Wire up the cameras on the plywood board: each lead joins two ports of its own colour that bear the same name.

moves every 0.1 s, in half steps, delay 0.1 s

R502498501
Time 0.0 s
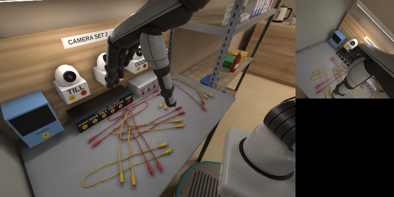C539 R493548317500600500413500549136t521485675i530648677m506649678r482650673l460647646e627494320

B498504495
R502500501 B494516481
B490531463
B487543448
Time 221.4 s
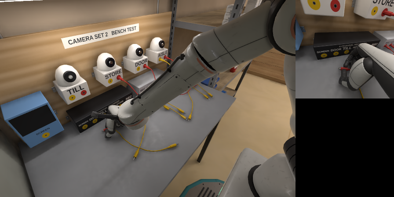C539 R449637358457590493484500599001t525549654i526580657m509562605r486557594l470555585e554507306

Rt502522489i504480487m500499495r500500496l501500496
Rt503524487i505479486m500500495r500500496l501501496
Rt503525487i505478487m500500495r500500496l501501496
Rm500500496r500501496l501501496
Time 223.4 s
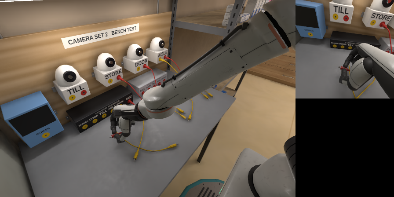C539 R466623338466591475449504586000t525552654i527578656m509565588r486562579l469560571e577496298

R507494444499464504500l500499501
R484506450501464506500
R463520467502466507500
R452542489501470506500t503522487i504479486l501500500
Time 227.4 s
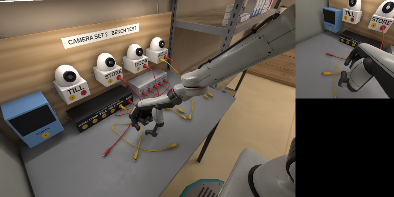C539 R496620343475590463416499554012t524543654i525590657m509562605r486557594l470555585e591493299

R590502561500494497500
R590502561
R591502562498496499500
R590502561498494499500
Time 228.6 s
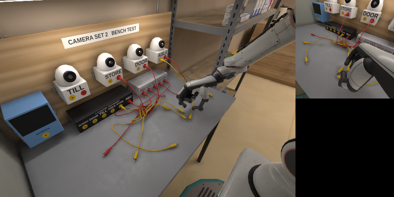C539 R554624382479590461411499546012t524543654i525590657m509562605r486557594l470555585e600498319

R535522521500498497500
hold
R498500499
hold
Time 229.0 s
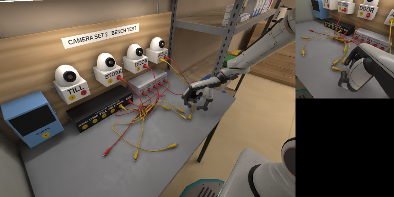C539 R560628386480590461411500546012t524543654i525590657m509562605r486557594l470555585e602501327

hold
hold
R500500497
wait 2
R490508484
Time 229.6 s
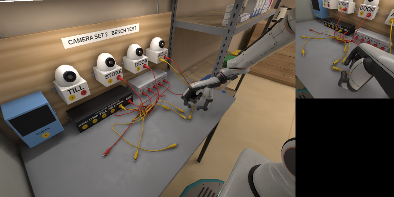C539 R560628386480590461411500545012t524543654i525590657m509562605r486557594l470555585e602501327

R480518471
R477520465
R478520467
R486520479
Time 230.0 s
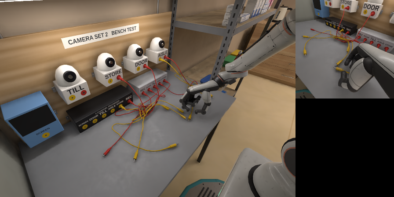C539 R557631381480590461411500545012t524543654i525590657m509562605r486557594l470555585e601500326

R496520492
R500520500
R500518500
hold
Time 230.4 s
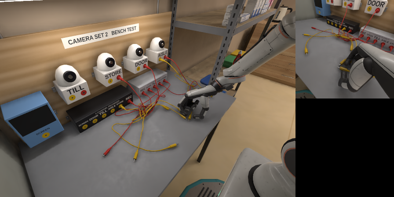C539 R555636378480590461411500545012t524543654i525590657m509562605r486557594l470555585e600501328

R501502498
hold
Rt500500501
hold
R501506498
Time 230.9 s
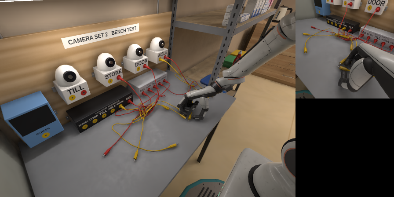C539 R555637379480590461411500545011t524543654i525590656m509562605r486557594l470555585e600501328

R501508498i500499501
hold
hold
Rt499501501i500498501
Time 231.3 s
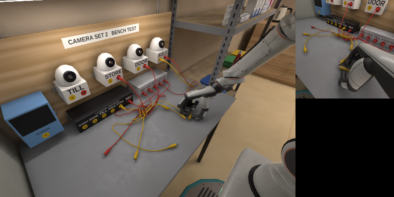C539 R555637379480590461411500545011t525544654i525589656m509562605r486557594l470555585e600502328

Rt499504501i500496501
Rt499504500i500496500
Rt499504500i500495500
Ri500496500
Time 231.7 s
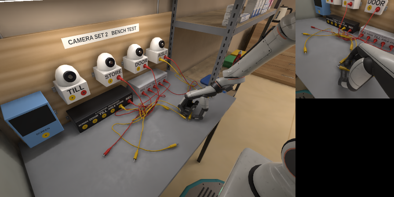C539 R555637379480590461411500545007t526546654i525586656m509561605r486557594l470555585e600502328

Ri500496501
Rt498503501i500496501
R500506497499500502500t498503501i500496501
Rt499504500i501496500
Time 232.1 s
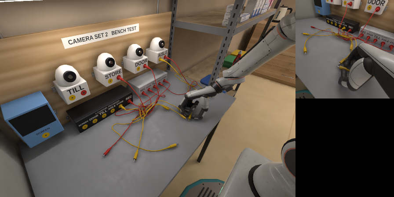C539 R555637379480590461411500545002t526548654i526581656m509561605r486557594l470555585e600502328

Rt499500500i500500501
Rt500507497i502493496m500500498r500500498l500500498
Rt501517492i503484491m500500496r500500496l501500496
Rt502525487i504477485m500500495r500500496l501501496
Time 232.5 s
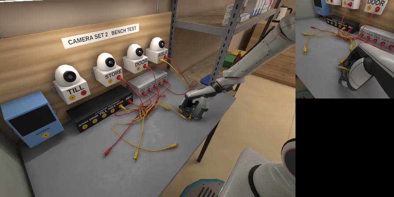C539 R555637379480590461411500545000t526550654i526579656m509561605r486557594l470555585e601502329

Rm500500495r500500496l501501496
Rt502525487i503477486m500500495r500500496l501501496
Ri504477486m500500496r500501496
Rm500500496r500501496l500501497
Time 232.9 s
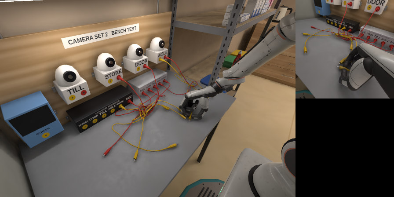C539 R555637379480590461411500545000t526551653i527577655m509562598r486557588l470556579e601502329

R498504496m500500496r500501496l500501497
R495494496503500500500m500500496r500501496l500501497
R493482496506500499500t503526487m500501496r500501497l500501497
R487466497508502499500t503524487i505479486r499501497l500501498
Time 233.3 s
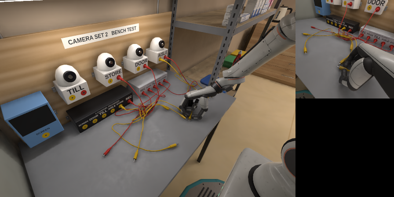C539 R554637379480590462411500545000t525551654i526577656m509562593r486558583l470558575e600501328

R483454499510508498500t502520490i504482489m500501497r499501497l500501498
R473440496514514496500t501516492i503486491m500501497r499502497l500501498
R458428494519520495500t501512494i502489494m500502498l500501498
R448422491523526498500t502515492i503486492r500502499l500501500
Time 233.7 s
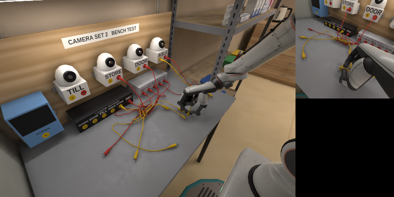C539 R550628379480593470414498551000t525552654i526577656m509563588r486559579l469559572e599496314

R444422493523528501500t502518491i503484490m500500501r500502500
R444424493520528504500t503520489i504481488l501500501
R441428493518530507500t503523487i502479486r500501501l501499501
R439432492515530513500t504525486i502477484
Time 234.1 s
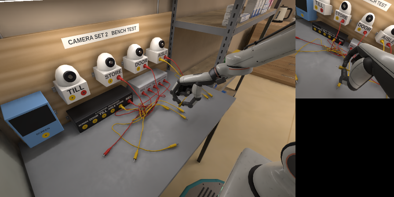C539 R538611379477597490426489566000t525552654i530577657m509564588r486561578l468560571e601492287

R437432492513530516500t504525486
R435436491510530516500
R431438490506530518500
R428446487502530520500
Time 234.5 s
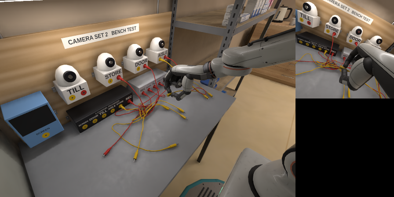C539 R523596378467594506445476580000t525552654i526577656m509564588r486562579l469559572e610494272

R420452484499530520500
R416474473493530518500
R416498460489530514500
R431528451486530507500
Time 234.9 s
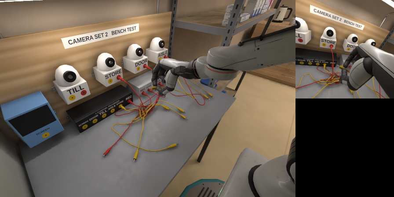C539 R505587374457589514469471591000t525552654i526577656m509564588r486562579l469559572e615494276

R449552448486530501500
R463568454487532497500
R470572460489532494500
R482546475494518495500
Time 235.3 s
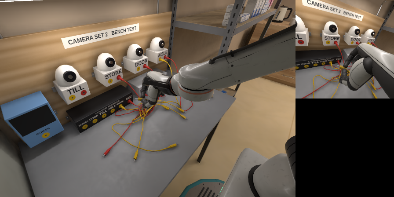C539 R493597364458590515493480598000t525552654i526577656m509564588r486562579l469559572e605492286

R495516491497506497500
hold
Rt504524486i505478485
Rt504520489i504482488m500501499r499500498l500501499
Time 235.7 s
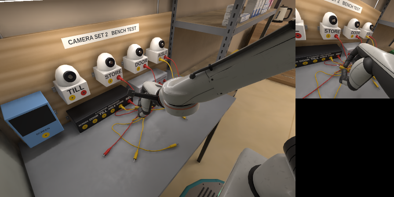C539 R490604360462591516502483599000t525552654i526577656m509564588r486562579l469559572e597492289

Rt503516492i503485491m500501497r499501497l500501498
R503500503t502511495i502490494m500501498
Rm500500501r500501500l501500500
Rr500500501
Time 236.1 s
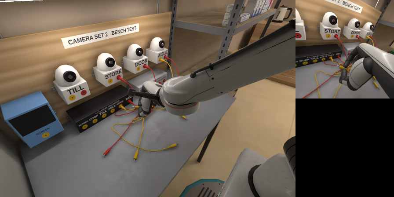C539 R490604360462591516501483599000t525552654i526577656m509565586r485562577l468560570e598492289

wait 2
Rr500499501l501499501
R498504499500502500500
R486530491498514496500
R474558484499528492500
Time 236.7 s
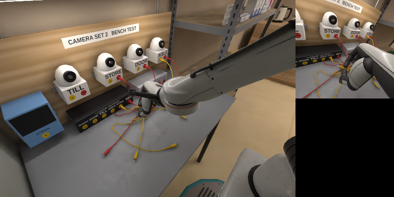C539 R490604361462591516502483599000t525552654i526578656m509565588r486561579l469560572e597492290

R463570488502536491500t502513494i502489494m500499501
R460564498502536494500t503515492i503486492
R458558510504534498500t503518491i503484490
R458550520506534499500t504520489i504481488
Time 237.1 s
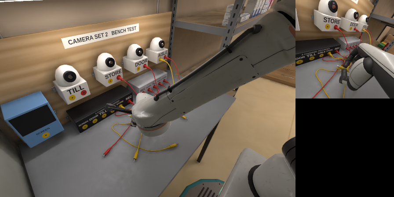C539 R484618359472593524525482595000t525552654i526577656m509564589r486561579l469559572e573497294

R458542525506534502500t504523487i502478485
R457534530506534508500t504525485i501477483
R455530536507534511500i504477484
R456526539508532512500
